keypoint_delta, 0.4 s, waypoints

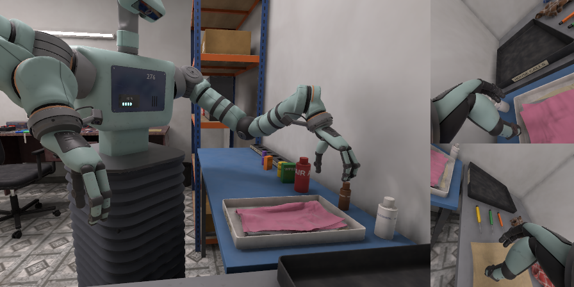R -182 157 303, 0 100 0, 78 0 -63, 49, tips 12 9 104, 18 70 105, 4 70 105. L 289 172 526, 0 100 1, -55 0 84, 56, tips 13 -5 105, 18 -73 106, 3 -74 106. Base. Camera 308, 0 19 98, 100 -1 0

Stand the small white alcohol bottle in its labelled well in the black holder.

R498500502497499502504499496t500500500i500500500m500500500 L498498501499500505504500497t500500500i500500500m500501500 B511498505
